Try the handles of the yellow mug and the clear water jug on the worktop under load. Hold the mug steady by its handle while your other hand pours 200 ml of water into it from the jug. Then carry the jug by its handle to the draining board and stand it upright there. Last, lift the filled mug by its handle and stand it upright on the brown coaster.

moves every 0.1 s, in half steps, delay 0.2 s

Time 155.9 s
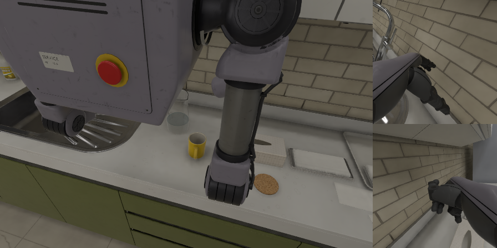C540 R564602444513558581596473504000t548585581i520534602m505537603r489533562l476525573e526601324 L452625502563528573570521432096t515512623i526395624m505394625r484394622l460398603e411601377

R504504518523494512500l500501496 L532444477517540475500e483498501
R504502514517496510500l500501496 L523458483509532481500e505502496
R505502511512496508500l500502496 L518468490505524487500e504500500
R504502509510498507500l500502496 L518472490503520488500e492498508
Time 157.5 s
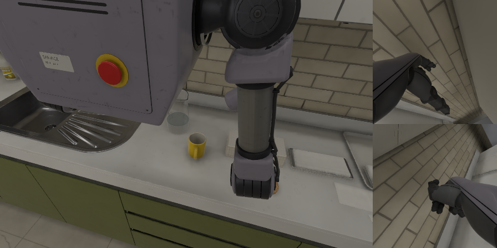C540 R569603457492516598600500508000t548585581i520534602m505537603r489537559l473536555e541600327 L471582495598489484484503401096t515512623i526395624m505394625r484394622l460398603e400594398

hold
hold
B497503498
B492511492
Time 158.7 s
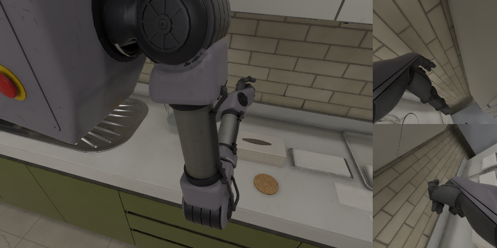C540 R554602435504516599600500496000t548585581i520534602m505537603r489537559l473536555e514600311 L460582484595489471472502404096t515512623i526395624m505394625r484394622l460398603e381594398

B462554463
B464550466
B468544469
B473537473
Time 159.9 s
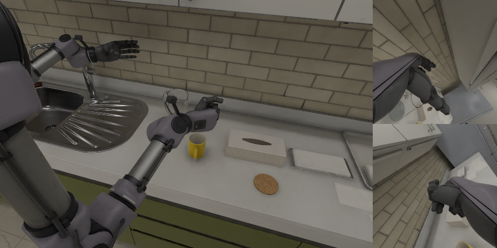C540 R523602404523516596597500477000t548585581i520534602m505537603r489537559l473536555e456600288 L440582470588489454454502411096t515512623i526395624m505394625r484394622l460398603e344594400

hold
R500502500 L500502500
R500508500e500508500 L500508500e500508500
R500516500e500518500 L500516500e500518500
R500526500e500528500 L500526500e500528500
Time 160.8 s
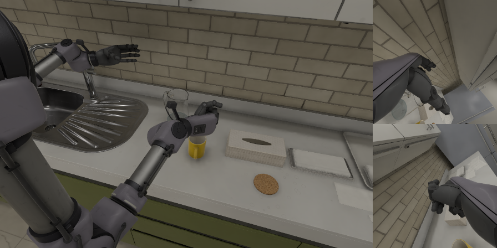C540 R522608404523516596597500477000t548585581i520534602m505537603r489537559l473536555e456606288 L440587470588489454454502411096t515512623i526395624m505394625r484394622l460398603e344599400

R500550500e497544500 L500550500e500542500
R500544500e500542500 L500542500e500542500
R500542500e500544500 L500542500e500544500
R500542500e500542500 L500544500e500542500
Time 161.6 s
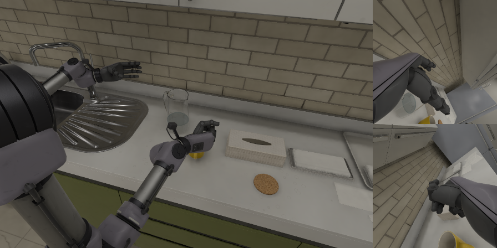C540 R522627404523516596597500477000t548585581i520534602m505537603r489537559l473536555e455624288 L440607470588489454454502411096t515512623i526395624m505394625r484394622l460398603e344617400

R500542500e500544500 L500542500e500544500
R500544500e500544500 L500544500e500544500
R500542500e501544499 L500542500e500544500
R500542500e500542500 L500542500e500542500
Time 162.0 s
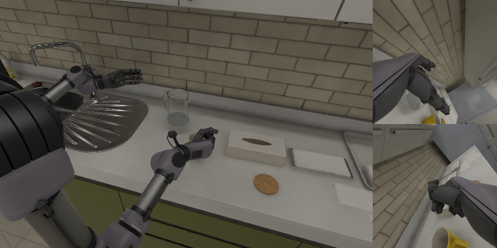C540 R523635404523516596597500477000t548585581i520534602m505537603r489537559l473536555e455633288 L440615470588489454454502411096t515512623i526395624m505394625r484394622l460398603e344626400

R500540500e500542500 L500540500e500542500
R500542500e500544500 L500542500e500542500
R500542500e500542500 L500542500e500542500
R500544500e500542500 L500544500e500542500
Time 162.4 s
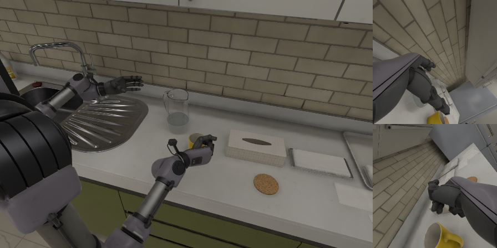C540 R522645404523516596597500477000t548585581i520534602m505537603r489537559l473536555e455642288 L440625470588489454454502411096t515512623i526395624m505394625r484394622l460398603e344635400

R500542500e500544500 L500542500e500544500
R500542500e500544500 L500542500e500544500
R500544500e500544500 L500544500e500544500
R500542500e500542500 L500542500e500542500
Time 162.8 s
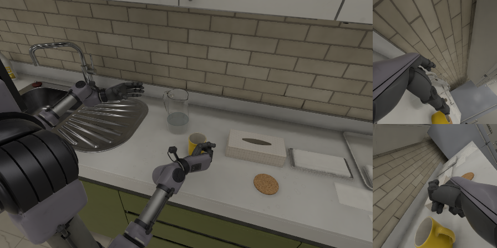C540 R522654404523516596597500477000t548585581i520534602m505537603r489537559l473536555e455651288 L440634470588489454454502411096t515512623i526395624m505394625r484394622l460398603e344644400

R500540500e501542499 L500540500e500542500
R500536500e503542497 L500536500e499542501
R500528500e504538499 L500528500e499538501
R500516500e504524499 L500516500e499524501
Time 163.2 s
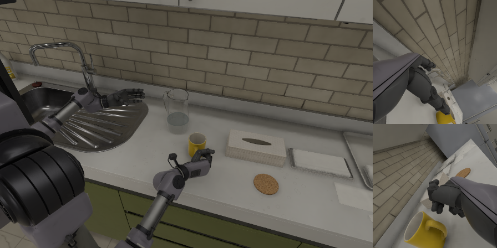C540 R522663404523516596597500477000t548585581i520534602m505537603r489537559l473536555e455660288 L440642470588489454454502411096t515512623i526395624m505394625r484394622l460398603e344653400

hold
hold
hold
hold
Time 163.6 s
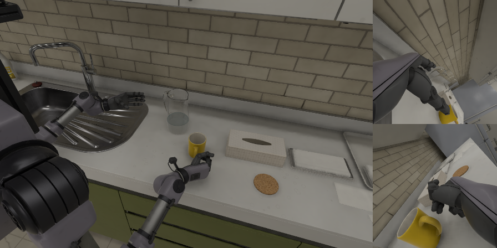C540 R522667404523516596597500477000t548585581i520534602m505537603r489537559l473536555e456665288 L440646470588489454454502411096t515512623i526395624m505394625r484394622l460398603e344658400

hold
R505508509
R510514520500498500500
R511516528
R508516527
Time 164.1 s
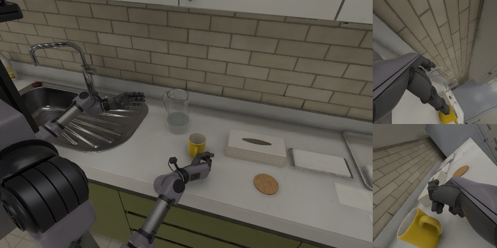C540 R523668404523516596597500477000t548585581i520534602m505537603r489537559l473536555e456665289 L440646470588489454454502411096t515512623i526395624m505394625r484394622l460398603e344658400

R499516525
R492512524
R482508516
R477504510
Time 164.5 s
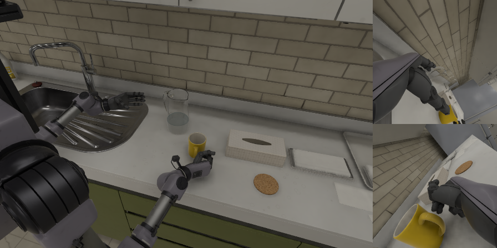C540 R525670409522516596598500478000t548585581i520534602m505537603r489537559l473536555e456666295 L440646470588489454454502411096t515512623i526395624m505394625r484394622l460398603e344658400

R474502507
R474500507
R476500506
R479500503
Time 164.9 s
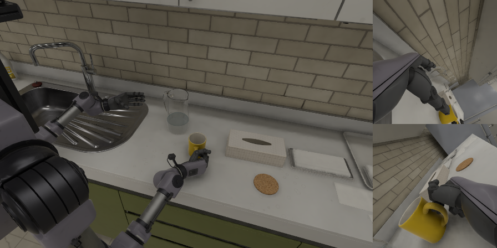C540 R520672412522516596598500478000t548585581i520534602m505537603r489537559l473536555e451666298 L440647470588489454454502411096t515512623i526395624m505394625r484394622l460398603e344658400

R486500502
hold
hold
hold
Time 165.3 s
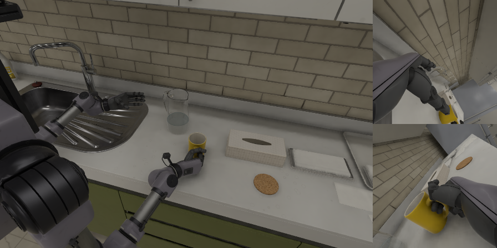C540 R516672413522516596597500478000t548585581i520534602m505537603r489537559l473536555e446667299 L440647470588489454454502411096t515512623i526395624m505394625r484394622l460398603e344658400

hold
Rt498499501i500498494m500497492
Rt496499503i500496493m500491488
Ri500496493m500492488
Rt496499503i500497493m500494488
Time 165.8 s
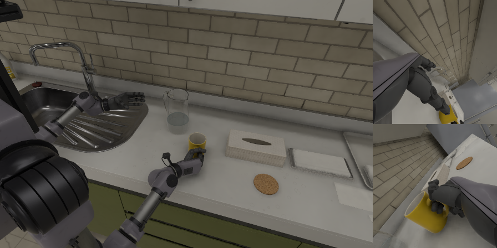C540 R516672413522516596598500478000t548585581i520533601m505536602r489537559l473536555e446667299 L440647470588489454454502411096t515512623i526395624m505394625r484394622l460398603e344658400

Rt496499502i500497492m500497491r500501500
Rt496499502i500497493m500497490
Rt495500502i500498493m500497489r500501500
Rt495500501i500500494m500498489
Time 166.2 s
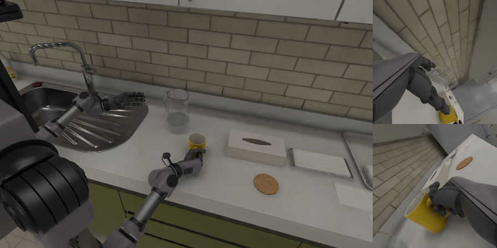C540 R516672413522516596598500478000t543583584i520529591m505528587r489537558l473536555e446667299 L440647470588489454454502411096t515512623i526395624m505394625r484394622l460398603e344658400

Rt495500501i500501496r500500502
Rt496499503r500499503
Rt497496507r500498504
Rt497493509r500497504
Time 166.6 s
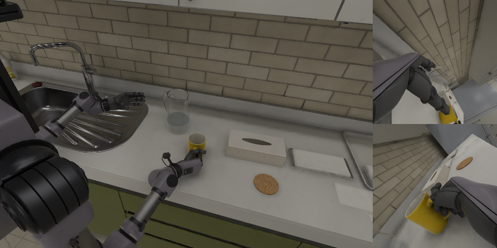C540 R516671413522515596598500478000t537585583i520529586m505527582r489539557l473536555e446667299 L440646470588489454454502411096t515512623i526395624m505394625r484394622l460398603e344658400

R499500501t497489508r500497504
R497490500t497489508
R497476500
R500458500
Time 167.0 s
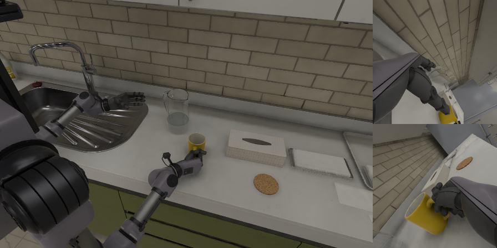C540 R516671413522515596598500478000t535586582i520529587m505527583r489536559l473536555e446667299 L440647470588489454454502411096t515512623i526395624m505394625r484394622l460398603e344658400

R503446497501498499500t498498506r500503500
R513452478507492493500r500504501
R521468457513484488500t497497505r500505502
R520482445516476485500i500499495m500500494r500502504
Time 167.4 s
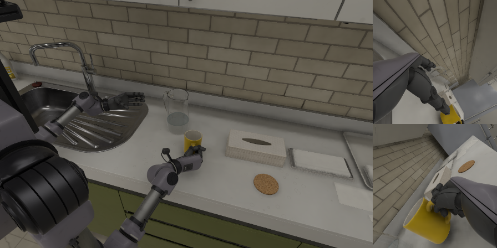C540 R515664413522516596598500478000t534583581i520529588m505526582r489537557l473536555e447667298 L440647470588489454454502411096t515512623i526395624m505394625r484394622l460398603e344658400

R513490448519470486500t497494504r500498507
R504492456518466490500t497491506r500498506
R495492464513464494500
R490490471510464496500
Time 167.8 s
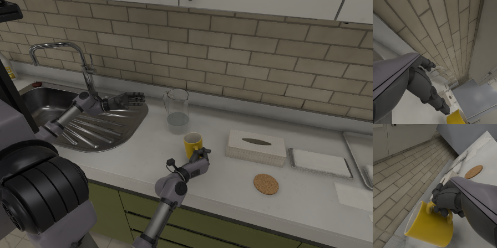C540 R518659403507504600599492493000t534584581i520529589m505526581r488541557l473536555e461663282 L440647469588489454454502411096t515512623i526395624m505394625r484394622l460398603e344658400

R486492475509462498500
R483490481506460500500
R483492483503462503500
R489492488501474501500
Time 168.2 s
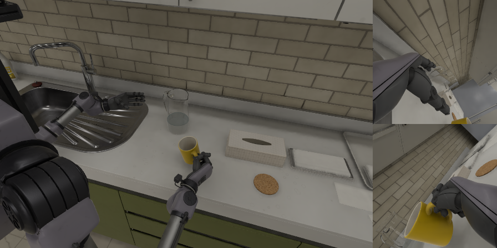C540 R515657397481496598597488519000t533582580i520528589m505526582r488541557l473536555e473655270 L440647469588489454454502411096t515512623i526395624m505394625r484394622l460398603e344658400

hold
L499500501
hold
hold
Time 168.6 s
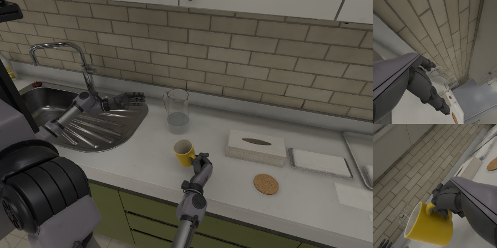C540 R512655394463495593592488536000t533582580i520528589m505526582r488541557l473536555e480650266 L440647469588489454454502411096t515512623i526395624m505394625r484394622l460398603e344658400

R501498499
hold
hold
R500500500501500501500
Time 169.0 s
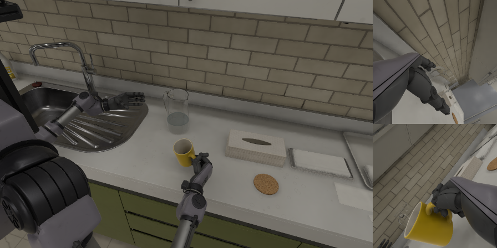C540 R512655394463495593592488536000t533582580i520528589m505526582r488541558l473536555e480650266 L440647470588489454454502411096t515512623i526395624m505394625r484394622l460398603e344658400

Lt517491502i501493497m500497500
Lt548461497i502480490m500484497r499492498l500498499
R500498500 Lt560431479i503471482m500471491r498479491l499493496
Lt539411459i504469476m500462481r497474486l497486489
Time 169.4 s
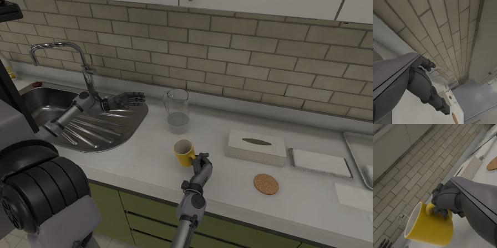C540 R512656394463495593592488536000t533582580i520528589m505526582r488541558l473536555e480650266 L440647470588489454454502411096t515512623i526394624m505394625r484394622l460398603e344658400

Lt500419455m500470481r497473481l497485487
Lm500484488l497486486
Lt484479488i501496495m500495495r499494495l499494494
Lt490493497i499507505m500503502r500501501l499496496
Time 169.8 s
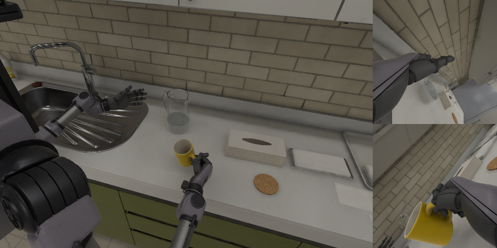C540 R512655394463495593592489536000t533582580i520528589m505526582r488541558l473536555e480650266 L440647470588489454454502411049t579422588i530362603m505354609r481367608l458387596e344658400

Lt498499500i497528513m500521512r501512509l500501500
Lt501502502i495548508m500545514r503533513l503515507
Lt504505504i495550496m500556505r505550506l508536508
Lt503504503m500544495r504547496l509543500
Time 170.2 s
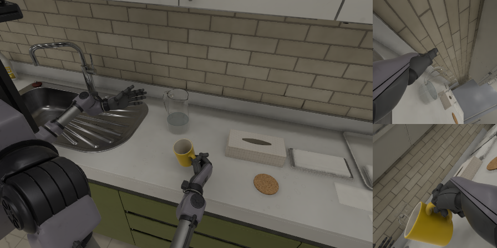C540 R512655394463495593593489536000t533582580i520528589m505526582r488541558l473536555e480650266 L440647470588489454454502411026t561399576i529365606m505352606r481361603l457382591e344658400

Lt502503502
Li500503497m500508496l503514495
Lr500504497l501505497
L501500501l501503498
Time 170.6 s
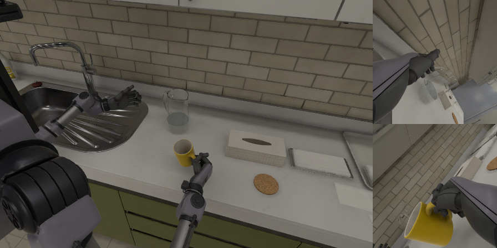C540 R512655394463495593593488536000t533582580i520528589m505526582r488541558l473536555e480650266 L440647470588489454454502411000t564404579i524419606m505413613r486418608l466426595e344658400

R501494501501496501500 L502504509
R501490504504492504500 L507508517497502500500l500501499
R501484510507488505500 L514512528496502498500
R498478513507484505500 L522512537497500497500
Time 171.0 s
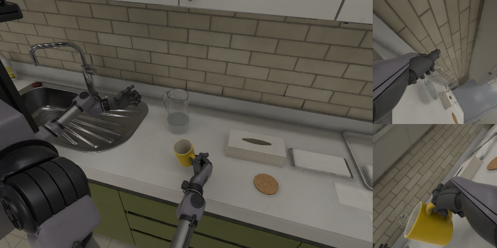C540 R512655394462494592592489537000t533582580i520528589m505526582r488541558l473536555e480650266 L440647470588489454454502411000t564404580i524420605m505416611r486422605l467431592e344658401

R496472514507480507500 L531512547497500497500
R495468518504474510500 L542512553497500497500
R490468522501472510500 L555508553
R487468525497470508500 L565502549500498500500
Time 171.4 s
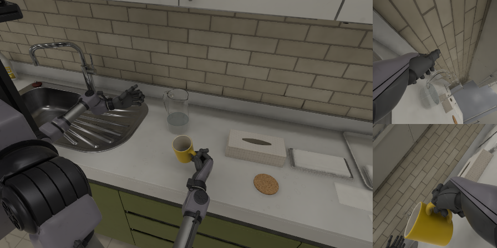C540 R511651396452489587588490547000t533582580i520528589m505526582r488541558l473536555e482650268 L444649477587486453453501412000t564404580i524420605m505416611r486422605l467432591e351655407

R486468526494472508500 L573496540
R486468529490472506500 L575492530501498501500
R484468533484476506500 L574488520503500503500
R485468535481482503500 L567488512504500504500
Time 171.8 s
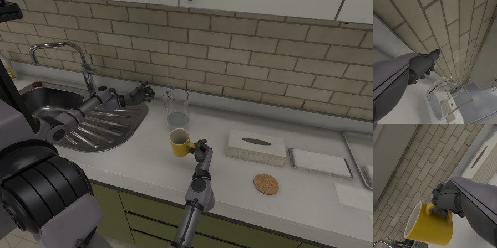C540 R508644400436486576577496564000t533582580i520528589m505526582r488541558l473536555e484652275 L457650487587485453453501412000t564404580i524420605m505416611r486422605l467432591e366647417

R488470532480488502500 L555490505504502504500
R493472528482494500500 L545490500
R496476522484498501500 L536492498503502503500
R499484514490500501500 L523494498
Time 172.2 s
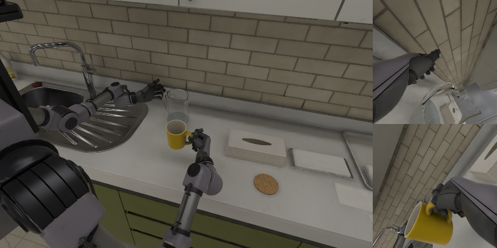C540 R505638407426494567567506574000t533582580i520528589m505526582r488541558l473536555e484655285 L471648490587487452452502412000t564404580i524420605m505416611r486422605l467432591e378637423

R498490507 L511498498
hold
R500498500500500500500
hold
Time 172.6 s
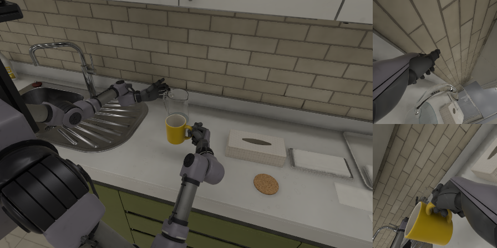C540 R504635410426499567566512574000t533582580i520528589m505526582r488541558l473536555e483657291 L476646490587489451451502413000t564404580i524420605m505416611r486422605l467432591e382634424

hold
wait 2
R503500500
hold
hold
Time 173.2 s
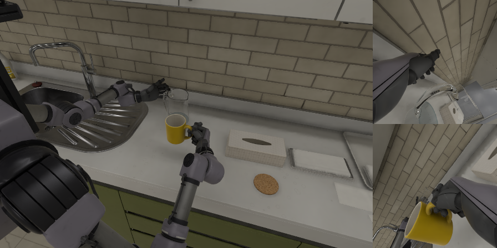C540 R504635410426499567566512574000t533582580i520528589m505526582r488541558l473536555e483657291 L477647489587489452451502413000t564404580i524420605m505416611r486422605l467432591e382634424

hold
L510498494497500497500
L521496487495500494500
L528494480494500490500
L528494478494500487500
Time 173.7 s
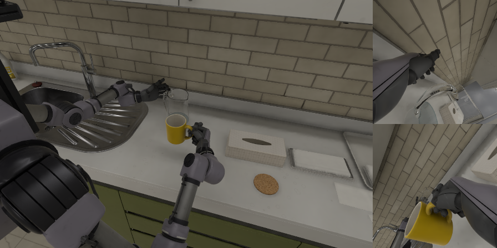C540 R504635410426499567566512574000t533582580i520528589m505526582r488541558l473536555e483657291 L477646489587488452452502413000t564404580i524420605m505416611r486422605l467432591e383634424

L527494473492502485500
L524494473491502487500
L519496473492500488500
L514498474495500491500
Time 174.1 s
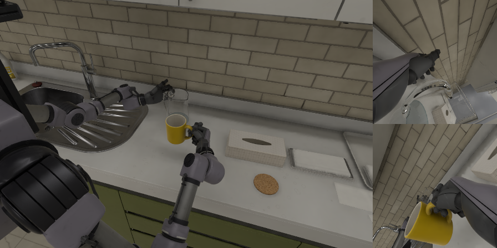C540 R504635410426499567566512574000t533582580i520528589m505526582r488541558l473536555e483657291 L483645484585478452451502413000t564404580i524420605m505416611r486422605l467432591e386633422

L508498476496500493500
L507496481498500494500
hold
L502498496499500499500
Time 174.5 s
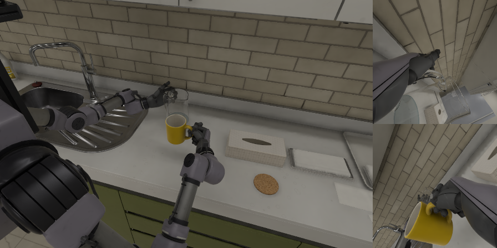C540 R504635410426499567566512574000t533582580i520528589m505526582r488541558l473536555e483657291 L486644480583471453451502413000t564404580i524420605m505416611r486422605l467432591e387636418

L500500500499500499500
hold
hold
hold
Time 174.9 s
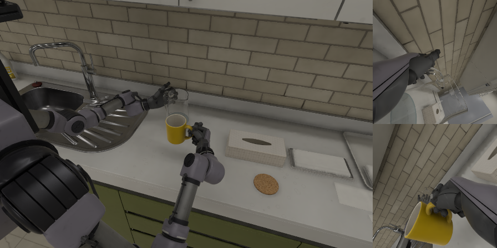C540 R504635410426499567566512574000t533582580i520528589m505526582r488541558l473536555e483657291 L486643478583468453451502413000t564404580i524420605m505416611r486422605l467432591e387638417

hold
L501500501
hold
L501500501
hold
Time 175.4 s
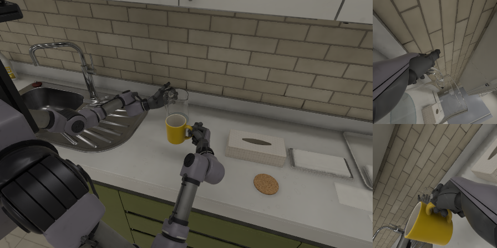C540 R504635410426499567566512574000t533582580i520528589m505526582r488541558l473536555e483657291 L486643478582468453451502413000t564404580i524420605m505416611r486422605l467432591e387638417

hold
Li500505498m500506498r500506498l501504498
Li499513493m500515492r501514493l502510493
Li499513493m500514492r501514492l502510493
Li499512492m500513491r501512491l502509493
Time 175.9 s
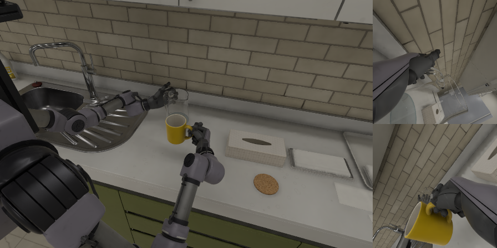C540 R504635410426499567566512574000t533582580i520528589m505526582r488541558l473536555e483657291 L487643478582468453451502413000t564404580i524421604m505417611r486423605l467432591e387637417

Li499510491m500511490r501510490l502508492
Li499508490m500510489r501509490l501507491
Li500507490m500508489r500507489l501506491
Li500506490m500506489r500506489l501504491
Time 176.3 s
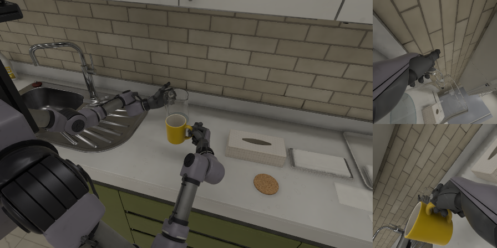C540 R504635410426499567566512574000t533582580i520528589m505526582r488541558l473536555e483657291 L486643478582468453451502413000t564404580i523437594m505435600r487440594l470445581e387637417

Li500506490m500507488r500506489l501504491
Li500499502m500507488r500506488l501504491
Lm500507488r500506488l501504491
Li500500499m500503495r500503495l500502496
